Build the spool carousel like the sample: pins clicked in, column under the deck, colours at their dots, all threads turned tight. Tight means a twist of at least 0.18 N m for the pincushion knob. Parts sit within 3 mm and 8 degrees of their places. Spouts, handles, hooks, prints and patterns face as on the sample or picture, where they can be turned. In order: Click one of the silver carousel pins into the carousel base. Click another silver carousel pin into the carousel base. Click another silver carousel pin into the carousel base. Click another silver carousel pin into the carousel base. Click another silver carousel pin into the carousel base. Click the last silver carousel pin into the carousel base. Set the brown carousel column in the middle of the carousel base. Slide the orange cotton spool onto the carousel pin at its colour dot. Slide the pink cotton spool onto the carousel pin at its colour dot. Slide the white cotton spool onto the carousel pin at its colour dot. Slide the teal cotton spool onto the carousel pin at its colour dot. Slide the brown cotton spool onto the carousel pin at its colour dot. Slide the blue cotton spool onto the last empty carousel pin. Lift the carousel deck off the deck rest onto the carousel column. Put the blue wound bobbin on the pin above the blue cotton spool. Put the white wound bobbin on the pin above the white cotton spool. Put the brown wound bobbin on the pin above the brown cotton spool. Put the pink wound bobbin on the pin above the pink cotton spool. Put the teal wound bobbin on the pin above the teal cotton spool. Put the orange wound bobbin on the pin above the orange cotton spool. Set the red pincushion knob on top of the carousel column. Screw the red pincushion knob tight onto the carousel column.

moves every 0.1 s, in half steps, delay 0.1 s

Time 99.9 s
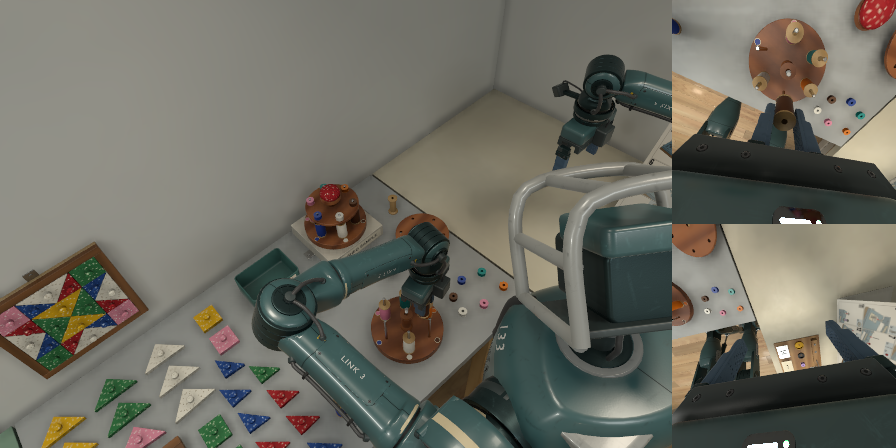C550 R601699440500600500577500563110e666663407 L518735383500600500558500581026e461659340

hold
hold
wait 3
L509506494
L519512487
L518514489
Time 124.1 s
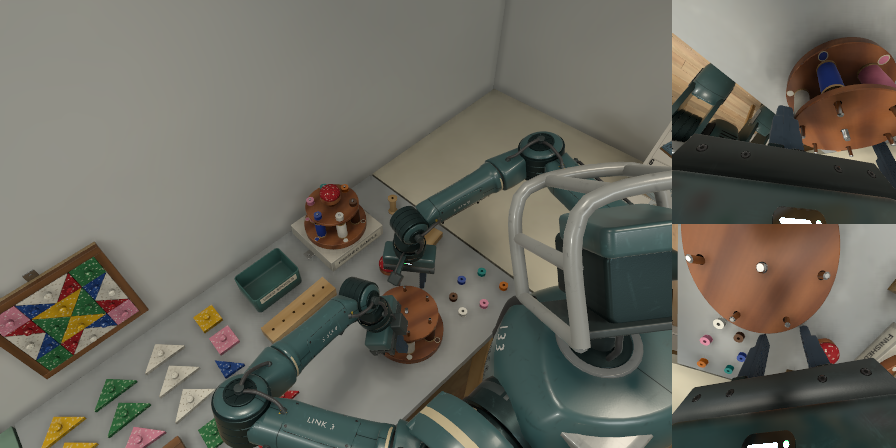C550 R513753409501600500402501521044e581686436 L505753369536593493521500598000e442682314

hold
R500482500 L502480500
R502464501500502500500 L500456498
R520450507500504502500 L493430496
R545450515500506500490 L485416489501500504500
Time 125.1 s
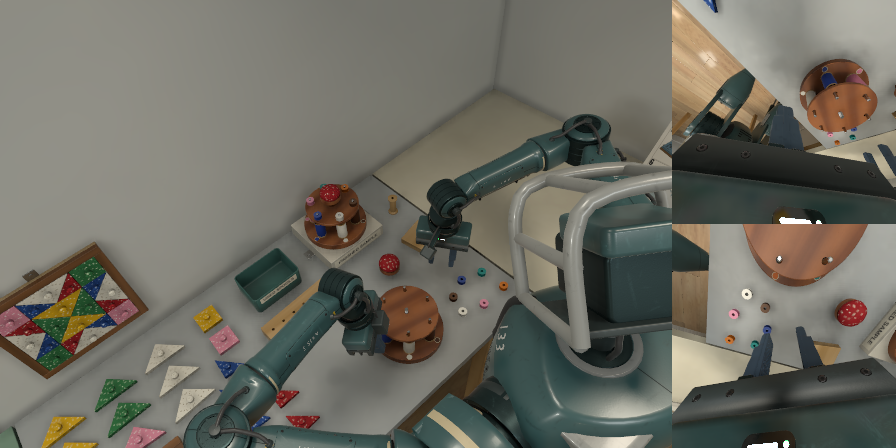C550 R533743416499600500405499531034e602680440 L491731358524597495521500598000e439670299

R561568520500508498500 L411502434504500524500
R540582512 L413506435502500524500
R522584507500502500500e516530496 L421510440502500522500
R509568504500502500500e501524498 L441516455502502516500
R502546501e496516499 L462518473501502510500
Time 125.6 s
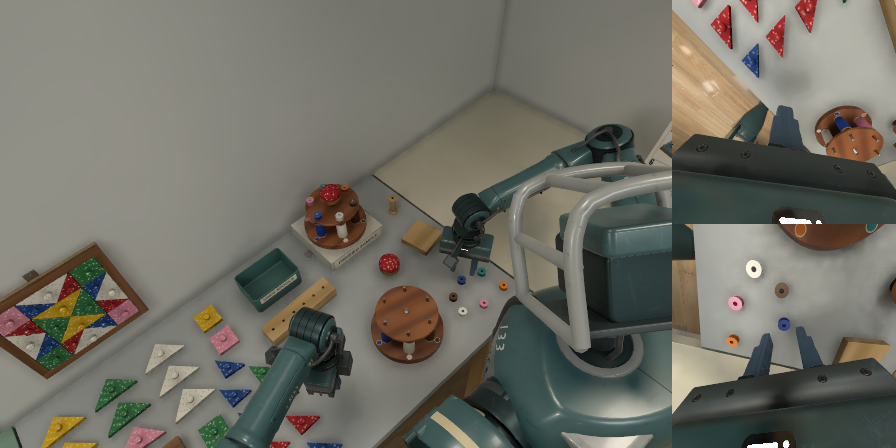C550 R545761420500600500407500536034e616687439 L469733341504600499521500598000e440671274

R500524500 L482512488500500506500
L495504495
hold
hold
hold
hold
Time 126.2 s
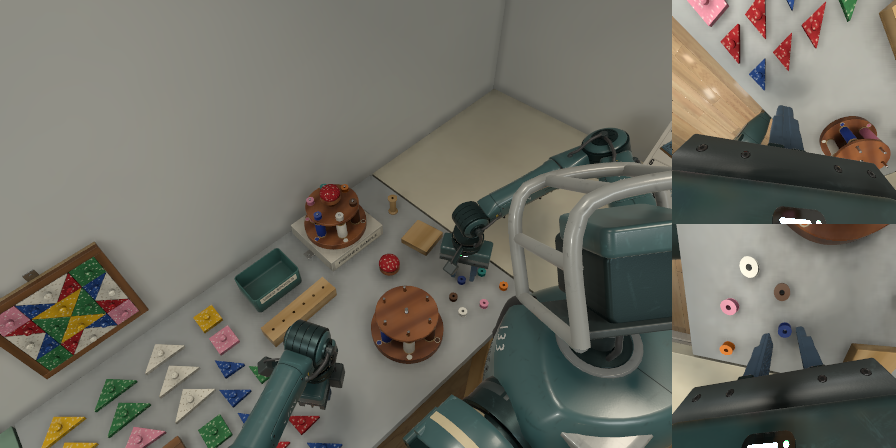C550 R546766420500600500407500536034e615689438 L466735339500600499521501598000e442673268

R500512500
R500522500500498500500
R500526500
R500522500
hold
R500504500
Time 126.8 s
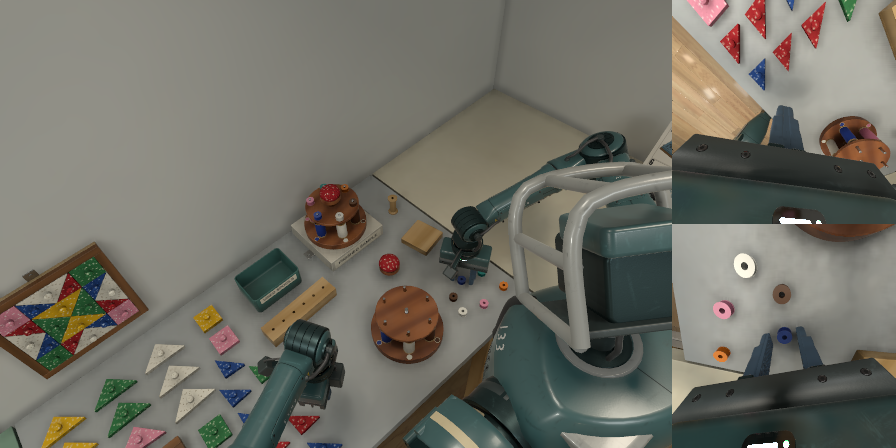C550 R545770420500600500406500535034e614692438 L466735339500600499521501598000e442673268

hold
R500500500500500500481
R500500500
hold
hold
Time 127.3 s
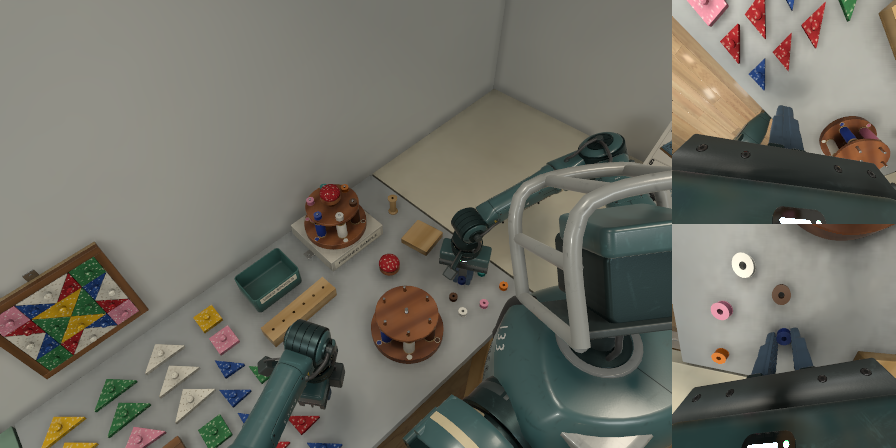C550 R545771420500600500406500535019e614692438 L466735339500600499521500598000e442673268

hold
hold
R500500500500500500496
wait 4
R500480500
R500454500
R498426499
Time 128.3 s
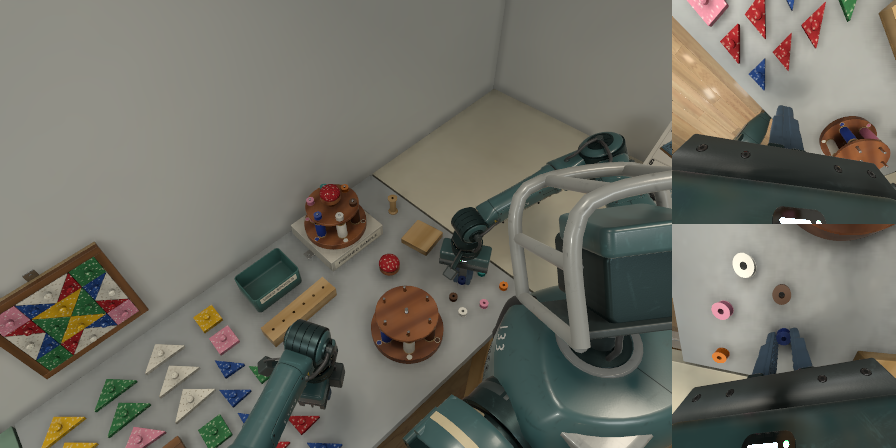C550 R545770420500600500406500535018e614691438 L466735339500600499521501598000e442673268

R493408496
R480400487e487456505
R466404473e465454507
R448424458
R433446447
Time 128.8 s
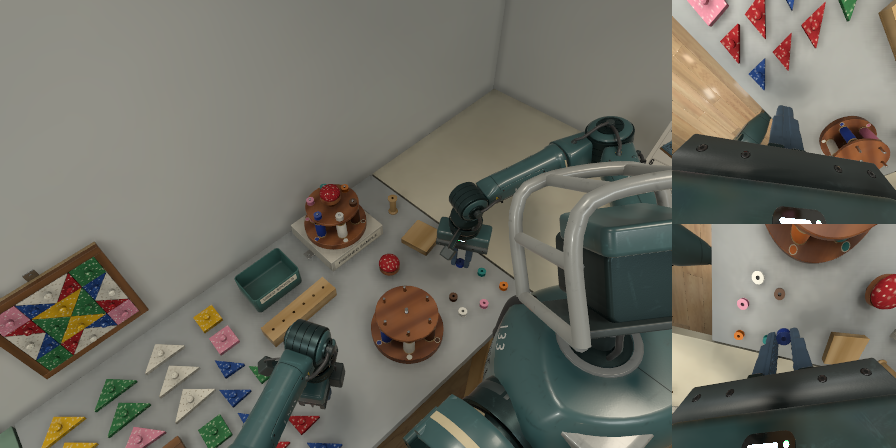C550 R542747417500600500406500535018e612681439 L466735339500600499521501598000e442673268

R422470437
R417486432
R415496433
R415500433
R417502432
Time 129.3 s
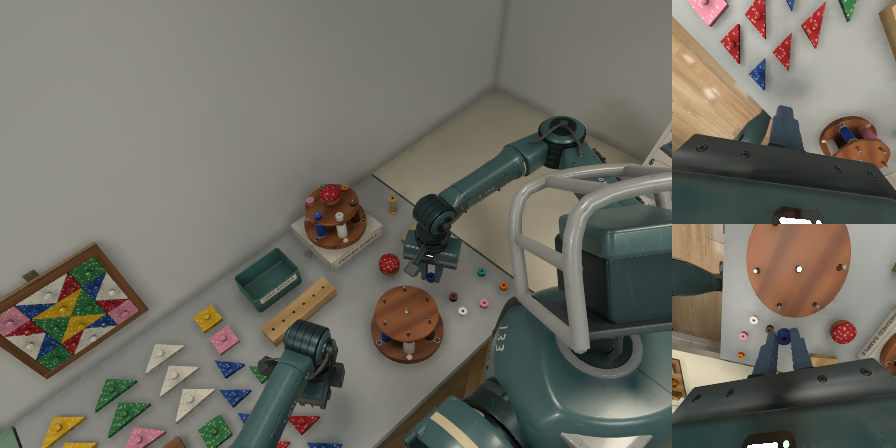C550 R521739401501600500406501535018e586679438 L466735339500600499521501598000e442673268

R416502431
R417504432
R425510439
R443516453
R464518472
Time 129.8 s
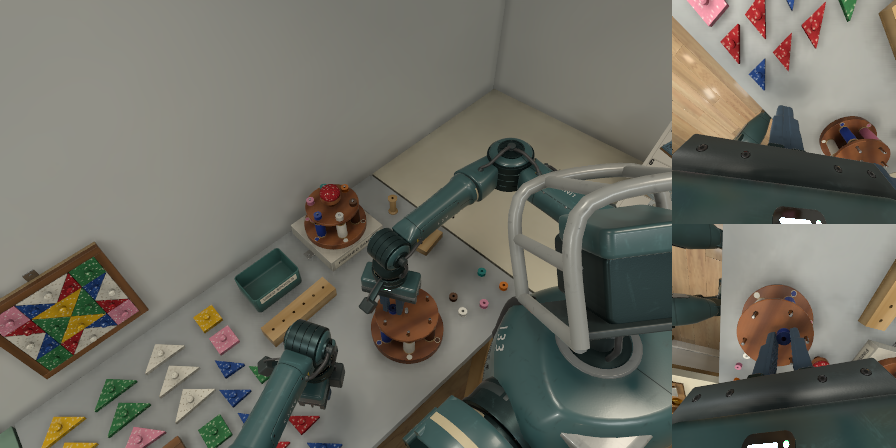C550 R500740384501600500406501535018e561680426 L466735339500600499521501598000e442673268

R482512488
hold
R500500500500502500500
hold
hold
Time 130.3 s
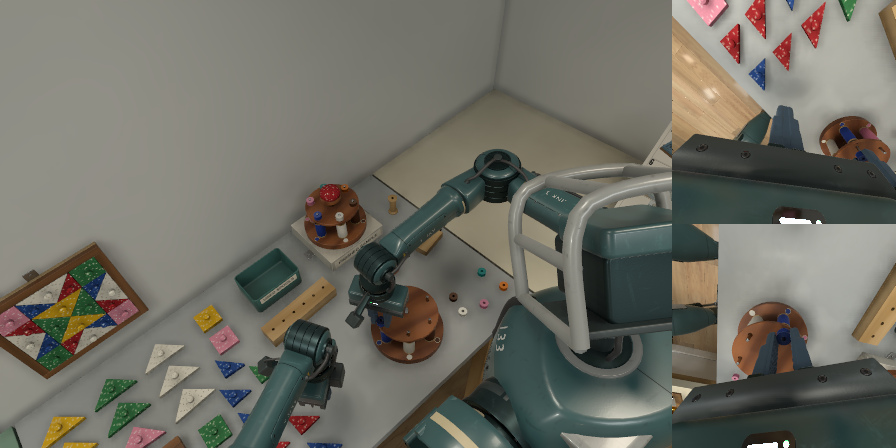C550 R495742380500600500407500536018e556682422 L466735339500600499521501598000e442673268

R509506510
R515512519
R512514515e513502509
R504514507e502500501
R500518502
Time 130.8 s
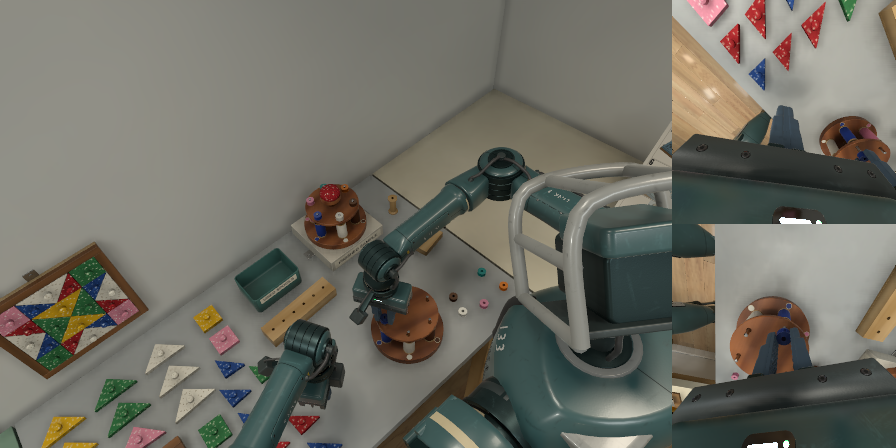C550 R497744382500600500407500536018e558683424 L466735339500600499521500598000e442673268

R500520500
R500518500
R500516500 L500500500
R500510500
hold
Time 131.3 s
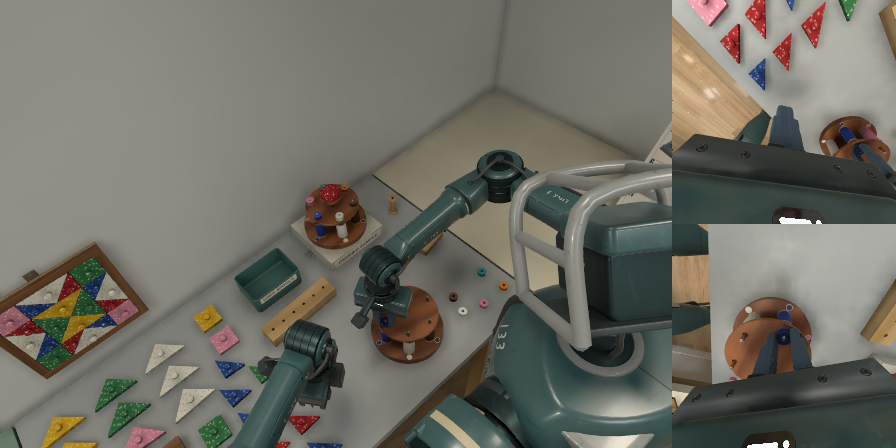C550 R497749383500600500407500536018e558684424 L466735339500600500521500598000e442672269

hold
R500500500500500500516
hold
hold
hold
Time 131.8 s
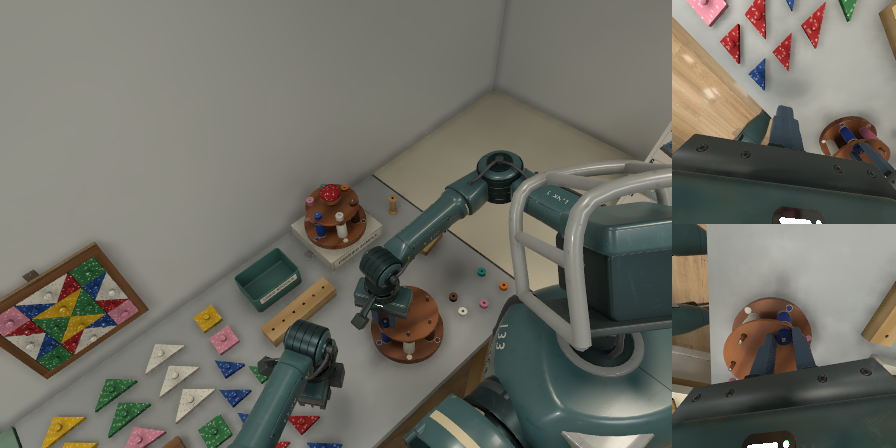C550 R497749383500600500407500536028e558685424 L466735339500600499521500598000e442672269

R500496500
R502478500
R509458502
R543458516
R582472529
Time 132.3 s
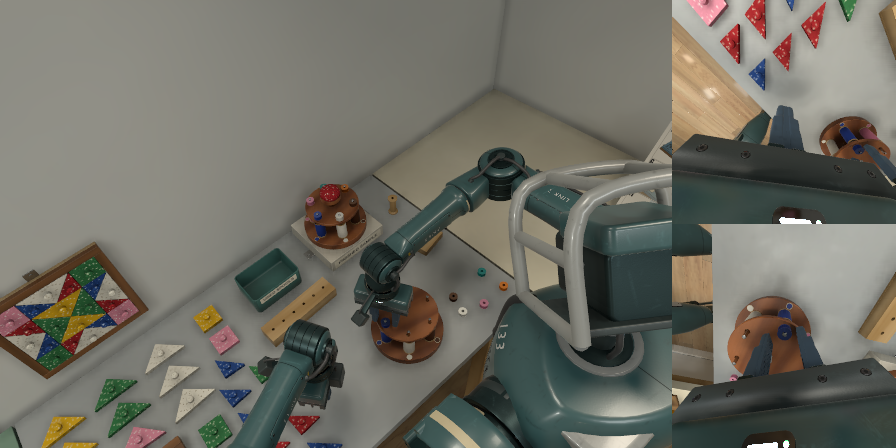C550 R497745383500600500407500536034e559682425 L466735339500600499521500598000e442672269

R602486536
R608496536
R608504536500498500500
R606514535
R597538533
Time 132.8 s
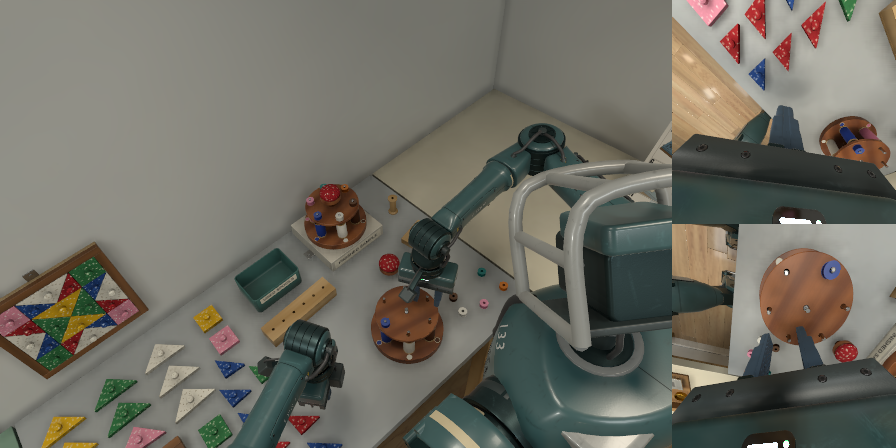C550 R523741391499600500407499535034e582680436 L466735339500600500521500598000e442672269

R586562530
R563584521e563532505
R538594511
R518582506
R507556502
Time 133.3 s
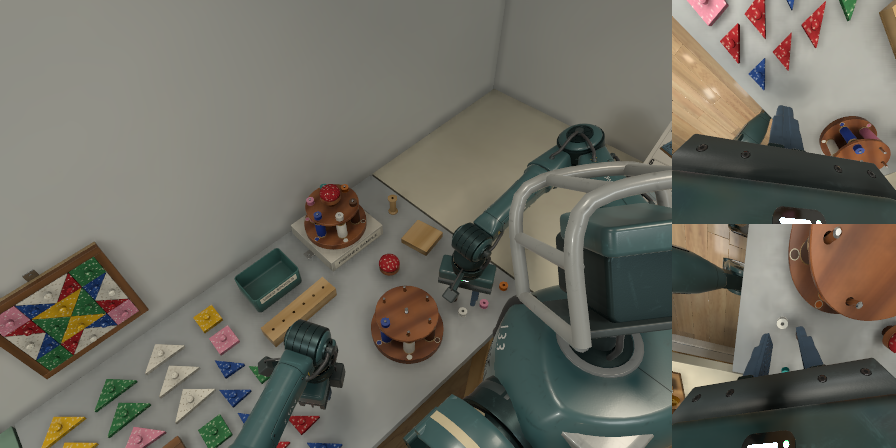C550 R542758397500600500406500535034e602687439 L466735339500600499521501598000e442673268

R500528500
hold
hold
R500500500
R500502502
R500512502
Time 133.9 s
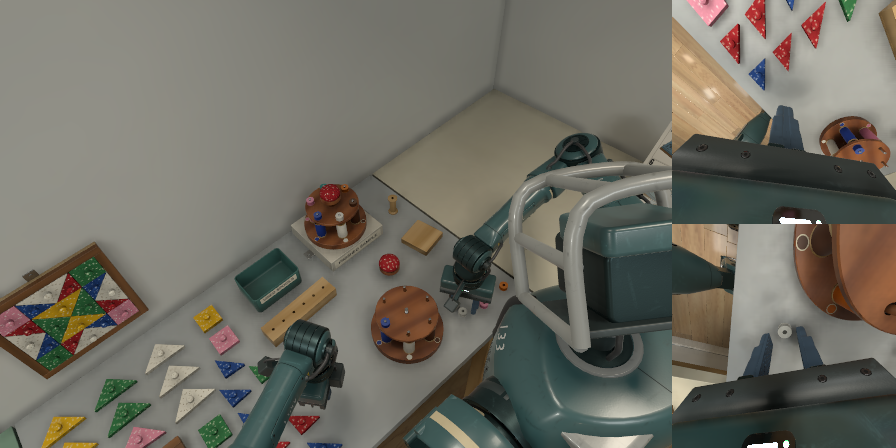C550 R543766398500600500406500535034e602692439 L466735339500600499521500598000e442673269

R501522504
R500526502
R498520500
R498512500
R500504500
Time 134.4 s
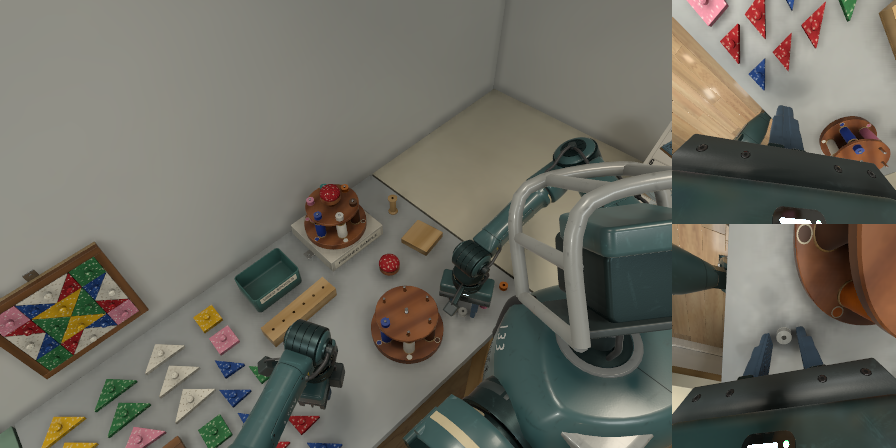C550 R543771398500600500406500535034e602694438 L466735339500600499521501598000e442673269

hold
R500498500500500500481
hold
R500500500
hold
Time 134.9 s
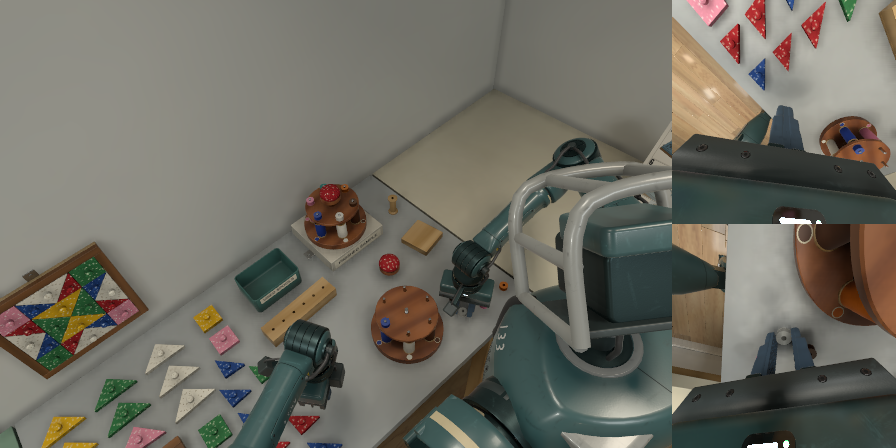C550 R543771398500600500406500535020e602694438 L466735339500600499521501598000e442673269

hold
hold
R500478500500500500495
R500454500
R498424499e502454508
R493404496
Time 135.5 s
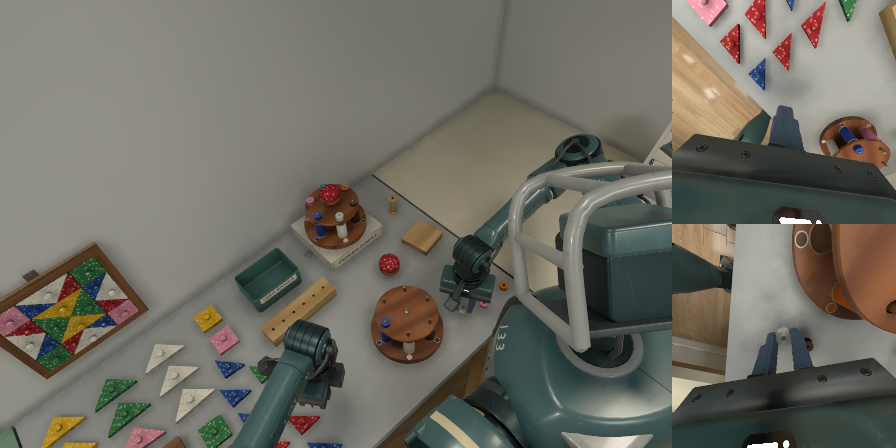C550 R543765398500600500406500535019e603692439 L466735339500600499521501598000e442673269

R478398485500496498500
R464406472500492498500
R444424457500488500500
R428448446500486500500
R416474439500482500500
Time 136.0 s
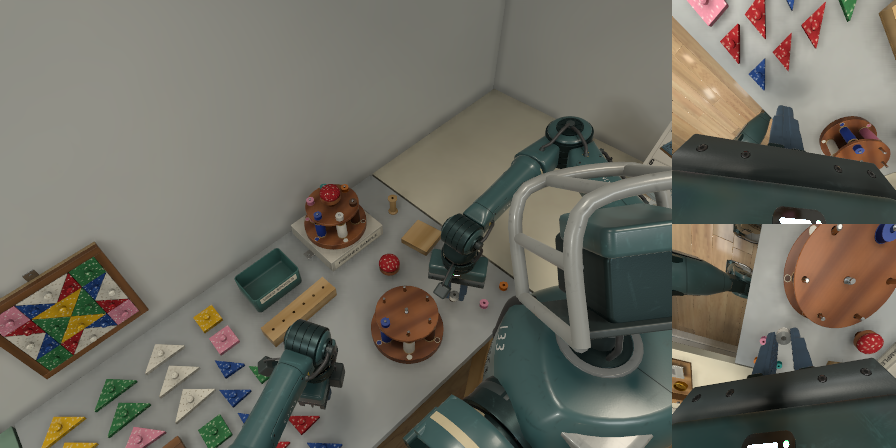C550 R533741391500600500404500529019e594680439 L466735339500600499521501598000e442673269

R413492435498482500500e389492462
R413502433498482500500
R418508438500482502500
R439516454500486502500
R462520471500492502500
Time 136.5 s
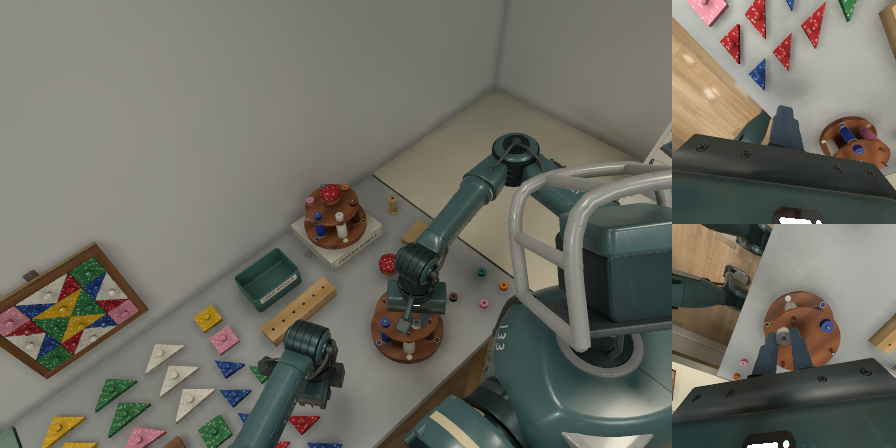C550 R511740375501600500401501513019e565679429 L466735339500600499521501598000e442673269

R482514488498496500500
hold
R500500500
hold
hold
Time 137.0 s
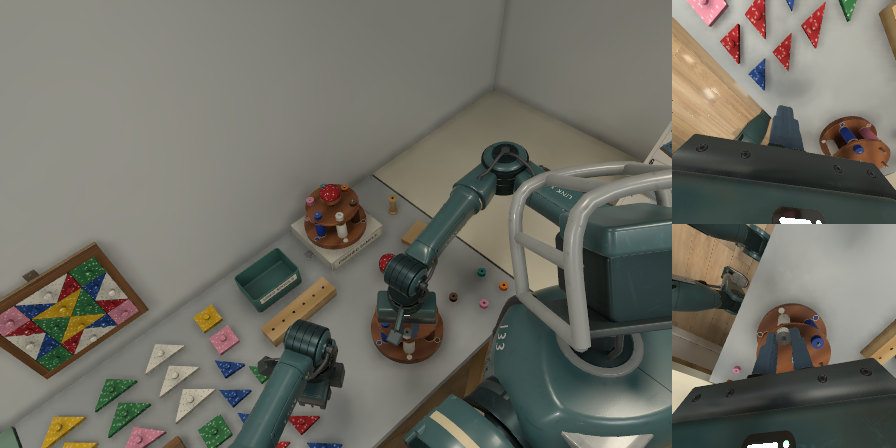C550 R508742372500600500401500510019e560681425 L466735339500600499521501598000e442673269

hold
R503506512
R505510521
R505514519
R502516510
R501518504
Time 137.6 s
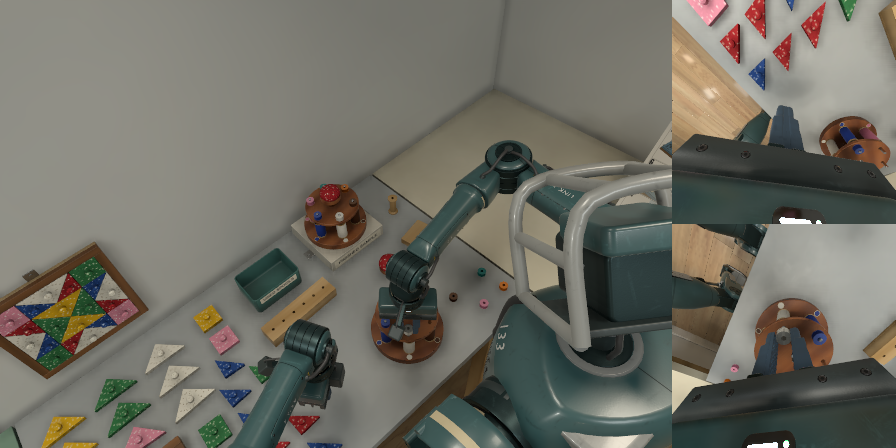C550 R509744375500600500401500510019e562681427 L466735339500600499521501598000e442673269

R500518502
R500520500
R500518500
hold
R500504500
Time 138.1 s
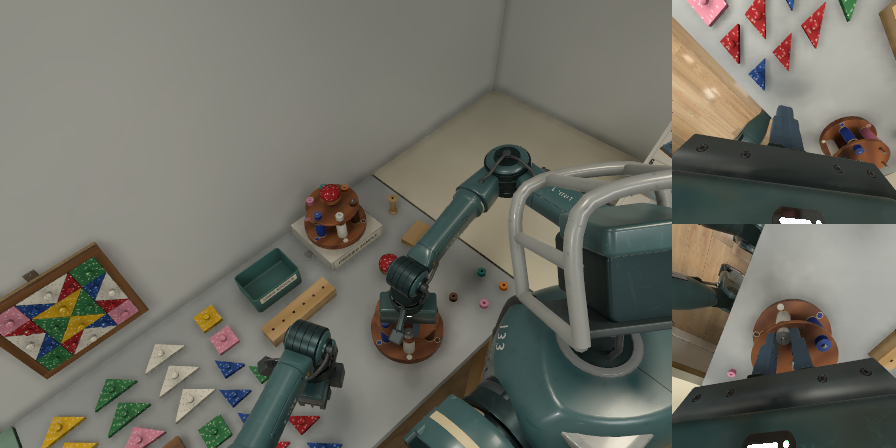C550 R509749376500600500401500510019e562684427 L466735339500600499521500598000e442673269

hold
hold
hold
R500500500500500500515
hold
hold
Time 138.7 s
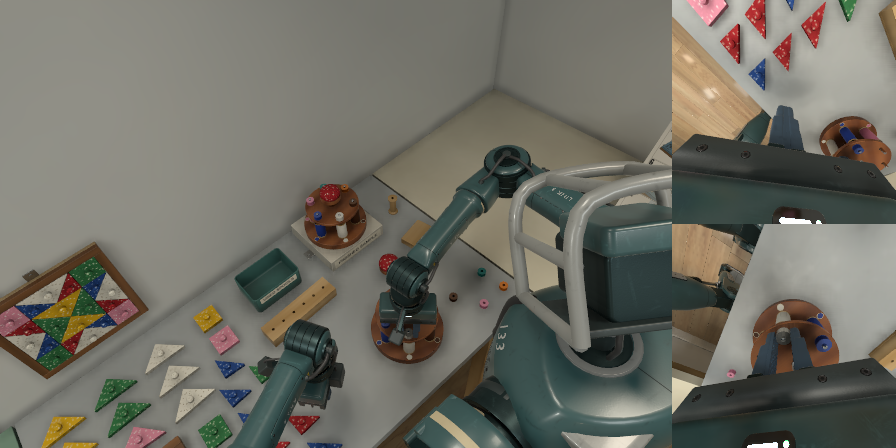C550 R509749376500600500401500510023e562684427 L466735339500600499521500598000e442673269

hold
R500496500
R500478500
R505460505
R528460530500506500500
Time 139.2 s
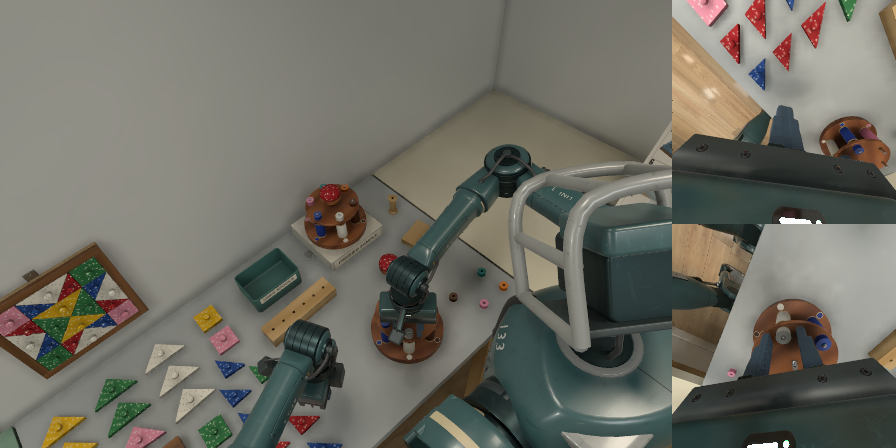C550 R509748376500600500401500510034e562683427 L466735339500600499521501598000e442673269

R552468559500514502500
R569482575500518500500
R572494581502518500500
R572506581502518500500
R572518579502518500500
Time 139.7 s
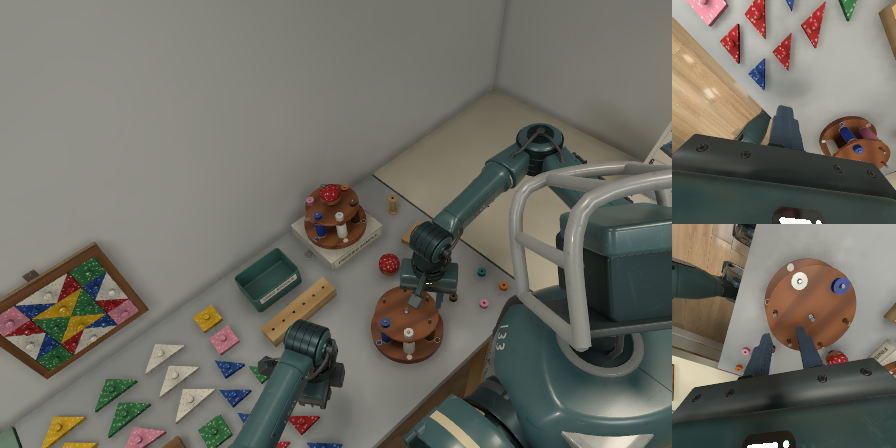C550 R522741390500600500402500522034e581679436 L466735339500600500521500598000e442673269

R567542570500516498500
R557564560500514498500e574522506
R539584542
R523590525502504500500
R509576512
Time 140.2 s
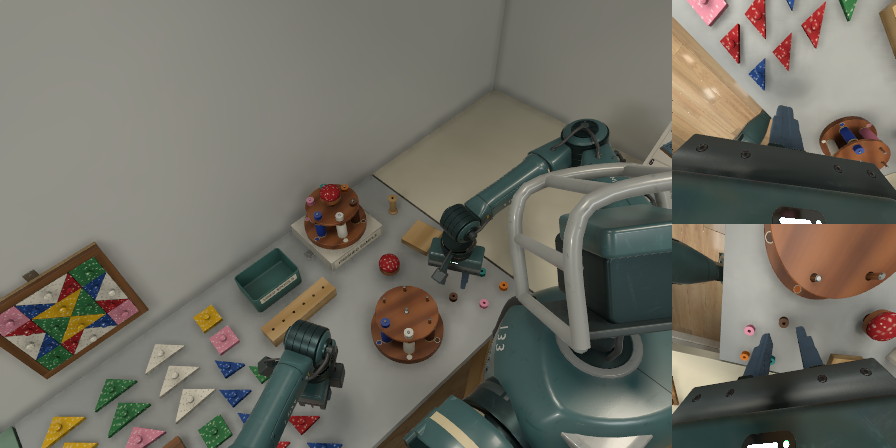C550 R538754407500600500406500534034e604684440 L466735339500600499521501598000e442673268

R503554503500502500500
R500526500
R500508500
hold
R500500500
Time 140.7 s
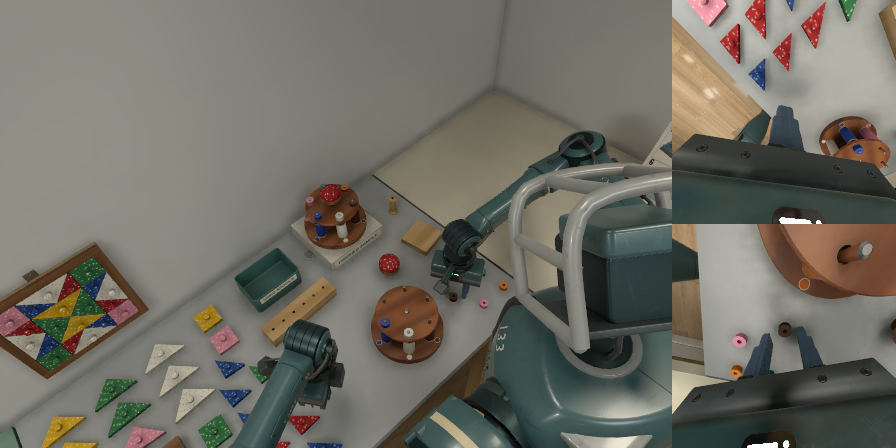C550 R539766408500600500406500535034e604691439 L466735339500600499521500598000e442673268

R500502500
R500512500
R498522500
R498526500
R498522499
R500512498
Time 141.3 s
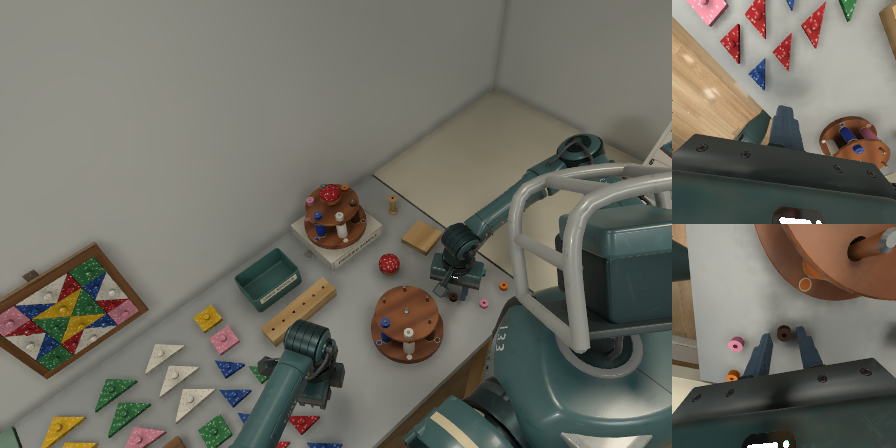C550 R539770409500600500407500536034e604693439 L466735339500600499521501598000e442673268

hold
hold
R500500502500500500481
hold
hold
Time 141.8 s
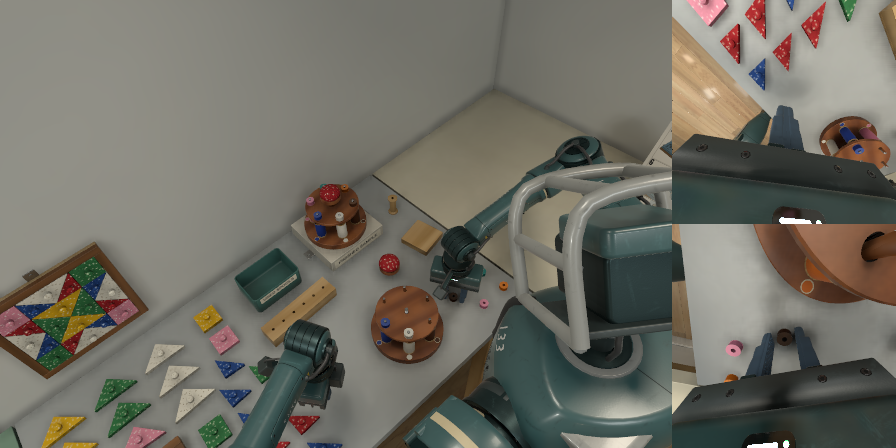C550 R539771409500600500406500535025e603693438 L466735339500600499521501598000e442673268

hold
hold
hold
R500482500500500500495
R500460500e499474502
R498432499
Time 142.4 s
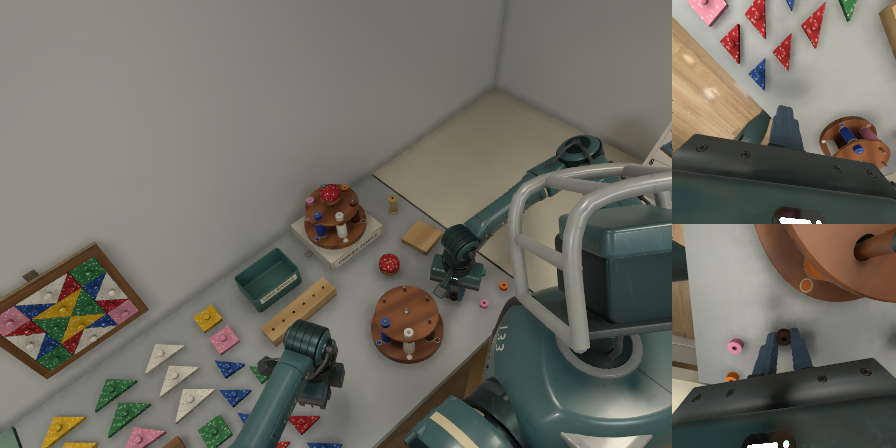C550 R539769409500600500407500535019e604693439 L466735339500600499521501598000e442673268

R497416495
R493406489500498500500
R486408479500494500500
R473418459500490498500
R462436441500486498500e435466496 Le500502500
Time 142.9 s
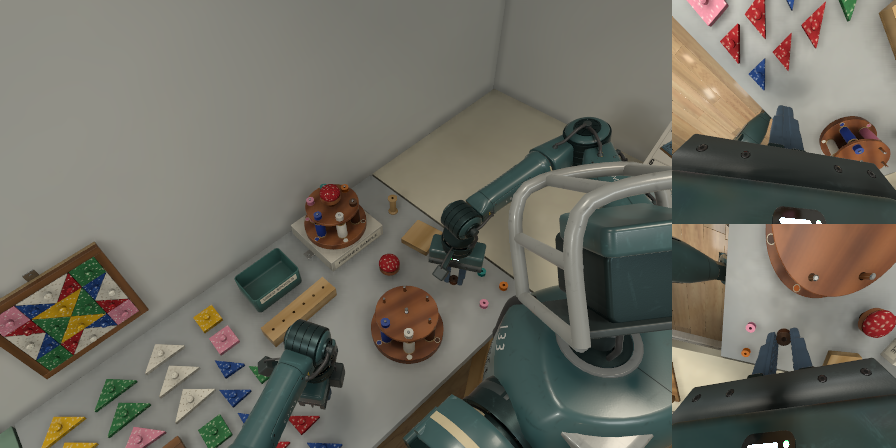C550 R537746405500600501406499533019e603682440 L466735339500600499521501598000e442673269

R455462427500482500500e419478492
R451484420498478500500e409490482 Le500494502
R448500418498478500500
R450510424498480500500
R463514443500486502500
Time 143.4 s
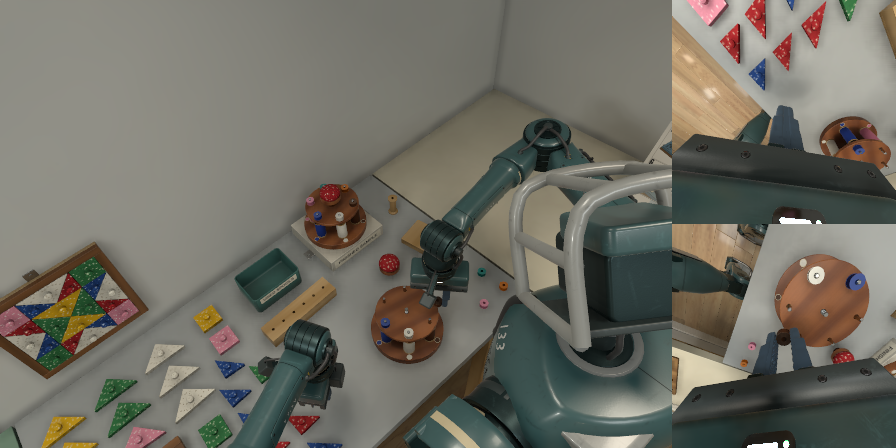C550 R524739386501600500401501515018e581678436 L466735339500600499521501598000e442672269

R479518466500492502500
R492514484
hold
hold
hold
R503504514
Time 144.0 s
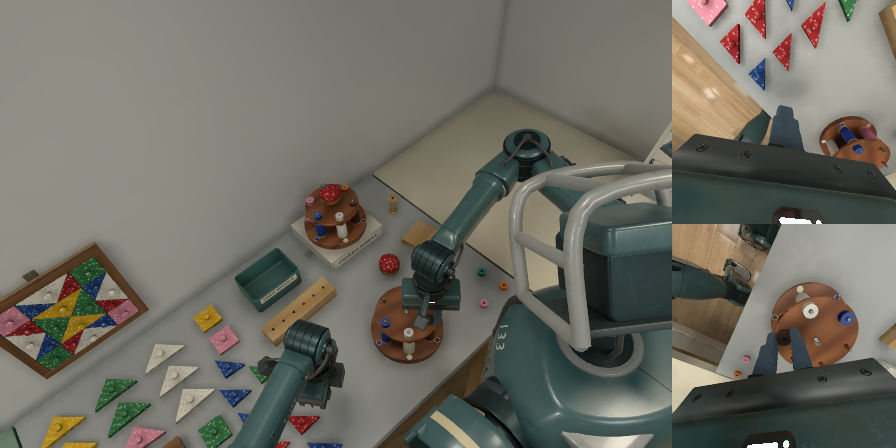C550 R520742379500600501401500510018e572680432 L466735339500600499521500598000e442672269

R505510521
R504514517
R502516508
R500518502
R500518500
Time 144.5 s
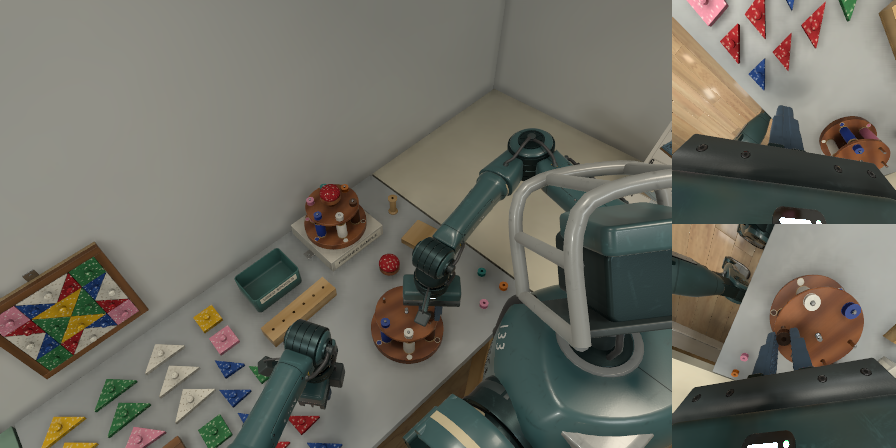C550 R521745382500600500401500510018e574681434 L466735339500600499521500598000e442672269

R500518500
R500518500
hold
hold
R500500500
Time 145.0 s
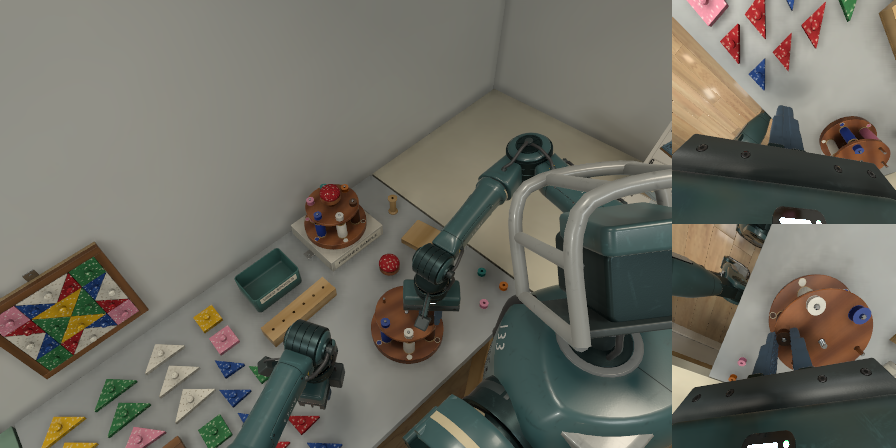C550 R521749382500600500401500510018e574684433 L466735339500600499521501598000e442672269

hold
R500500500500500500516
hold
hold
hold
R500498500
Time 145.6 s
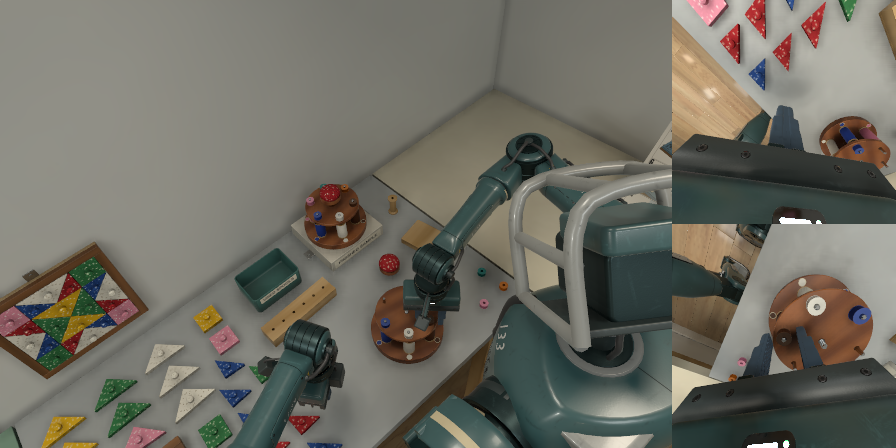C550 R521749382500600500401500510034e574684433 L466735339500600499521500598000e442672269

R500480500
R505464503
R532460519500506498500
R563468538500514498500
R583482549500518500500
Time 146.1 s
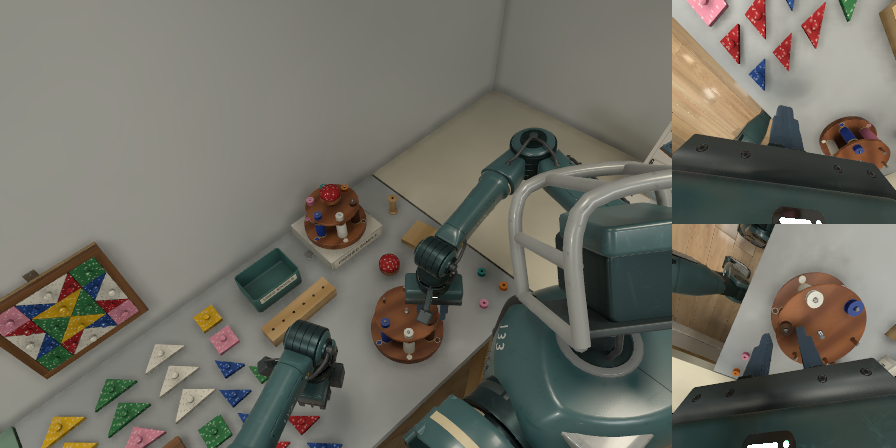C550 R523743384500600500401500512034e577680435 L466735339500600500521500598000e442672269

R588494552500518500500
R588508552500518500500e618498517
R585522551500518500500e615500506
R575544545500516498500
R563566536500514498500
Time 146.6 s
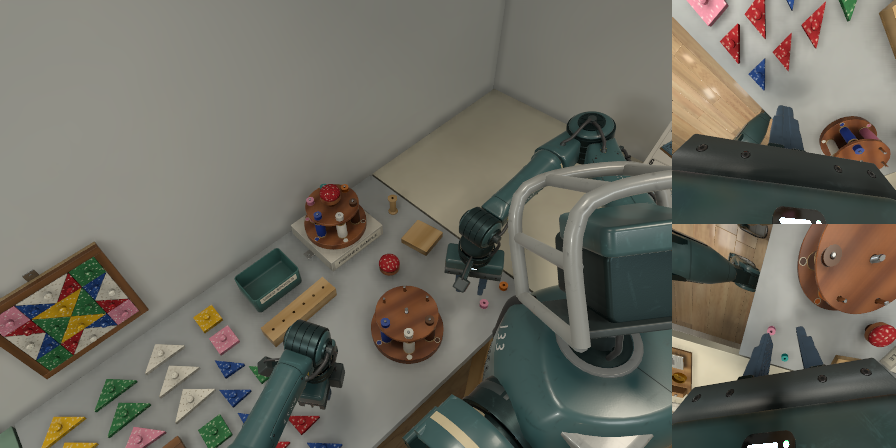C550 R546743397500600500404500528034e607679440 L466735339500600500521500598000e442673268

R543584524
R524590513500504500500
R510574506
R502548501
R500524500502500500500
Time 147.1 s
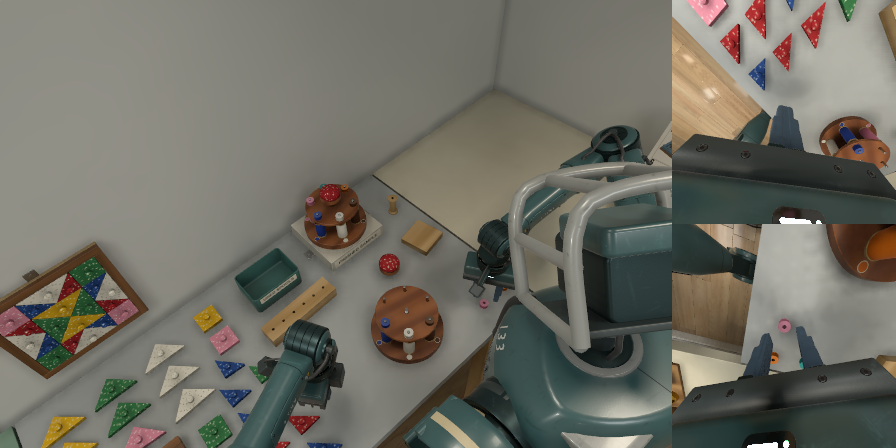C550 R556763402500600499406500535034e619689438 L466735339500600500521500598000e442673268

hold
hold
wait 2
R500510500
R498522499
R498526499
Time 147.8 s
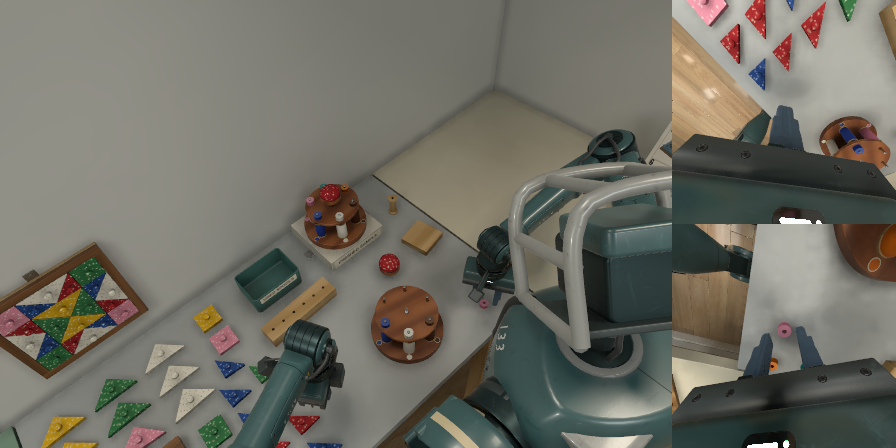C550 R556767402500600500406500535034e619691438 L466735339500600499521500598000e442673269

R500520500e494506500
R500512500e499498502
hold
hold
R500500500500502500481
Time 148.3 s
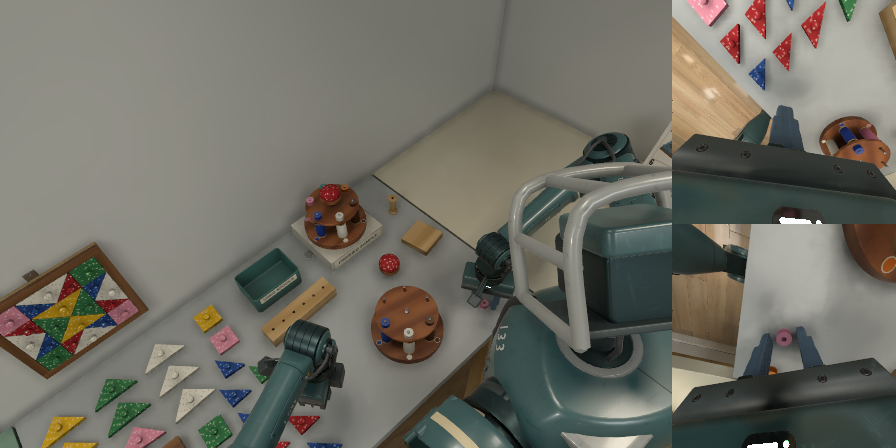C550 R556771402500600500406500535034e617692438 L466735339500600499521501598000e442673269

hold
R500500500500500500500
hold
hold
hold
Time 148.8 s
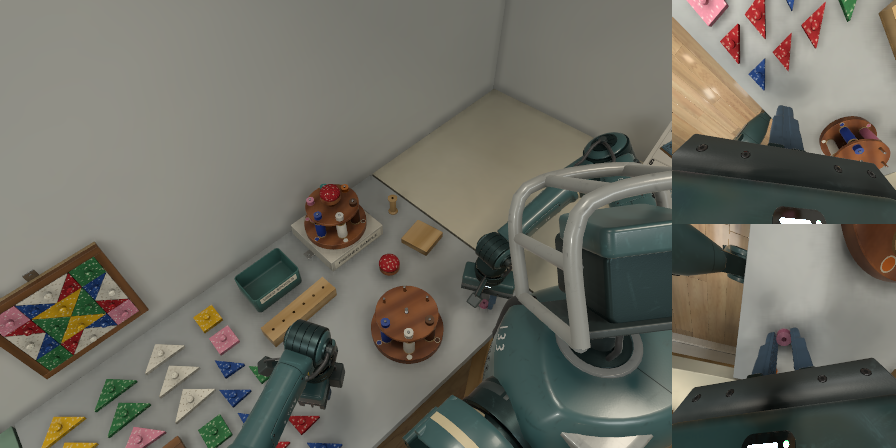C550 R556771402500600500407500536019e617692438 L466735339500600499521500598000e442673269

R502500500500500500494
hold
R500500500
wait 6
R500480500
R500458500
R498430500
R492412500
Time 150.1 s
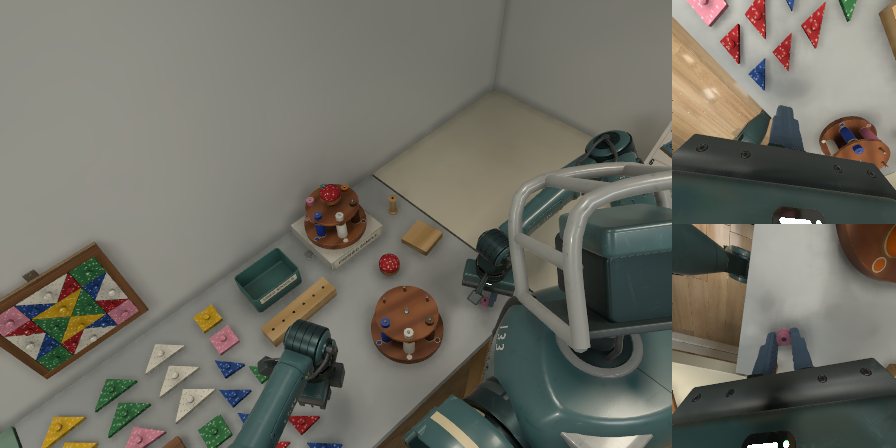C550 R556767402500600500407500536019e618690438 L466735339500600499521501598000e442673269

R479404497e487452507
R464408495e469452510
R440422491e438462509
R420442487498500500500e417472507 Le500494502
R407466484
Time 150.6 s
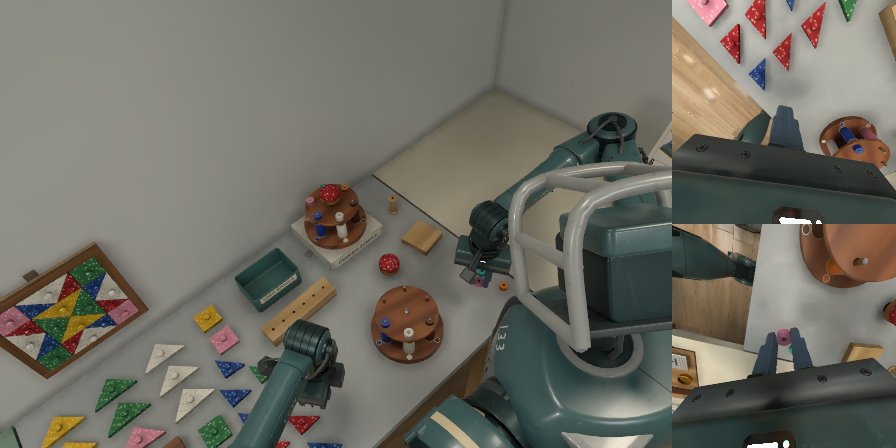C550 R548744401500600500406500535019e612679439 L466735339500600499521501598000e442672269

R401484486
R397494485
R397500485
R397502485
R399502484
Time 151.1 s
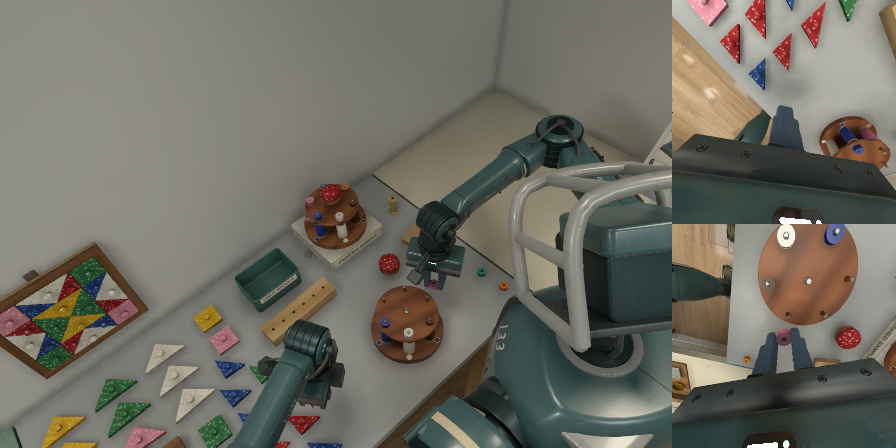C550 R522739398501600500407501536019e585678437 L466735339500600499521501598000e442672269

R400506486
R406510487
R432516491
R457518494
R481514499
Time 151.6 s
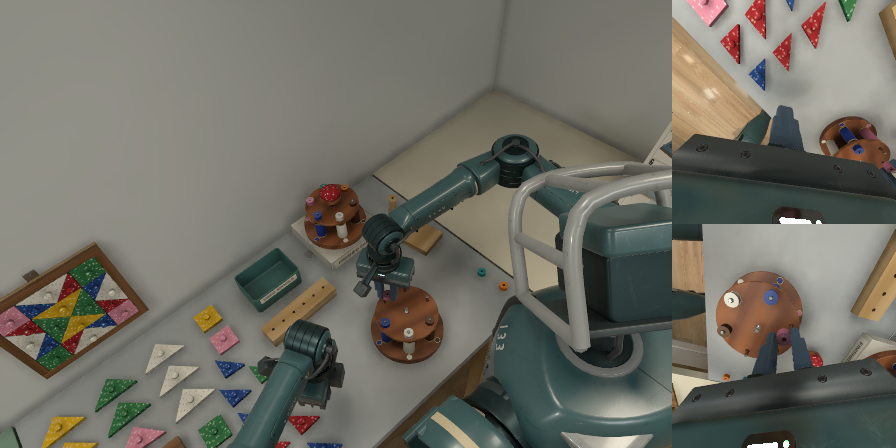C550 R498741394501600500406501535019e564680428 L466735339500600499521501598000e442672269

hold
hold
hold
R505506511
R509510518
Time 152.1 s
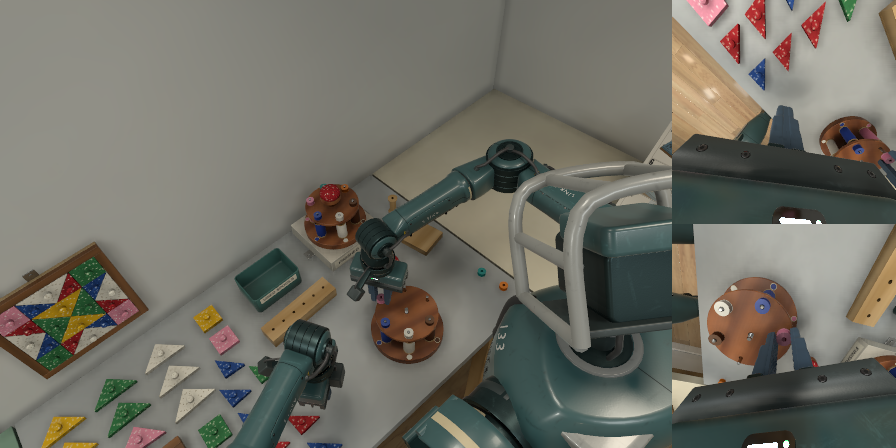C550 R495742394500600500406500535019e562681427 L466735339500600499521500598000e442672269

R510514516
R506516507
R500518502
R500518500
R500518500
